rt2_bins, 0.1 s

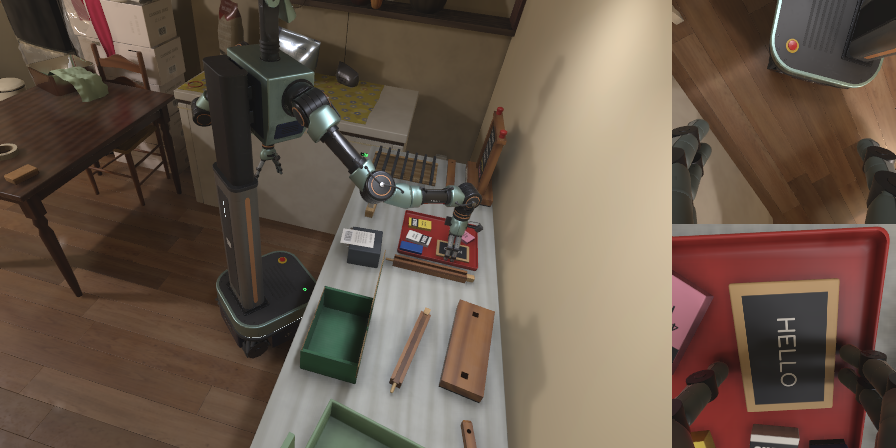R 446 -634 840, -1 -1 -100, -75 -66 2, 99, tips 0 -59 145, 12 57 147, -12 57 147. L 179 321 678, -9 -10 -99, -98 -18 11, 126, tips 0 75 145, 12 -74 147, -12 -74 147. Base. Camera -563 -1231 1831, 47 60 -65, 82 -56 8

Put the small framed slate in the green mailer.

0 128 128 128 128 128 128 55 128 128 128 128 128 128 128 128 128 128 128 128 128 128 128 0 128 128 128 128 128 128 128 128 128 128 128 128
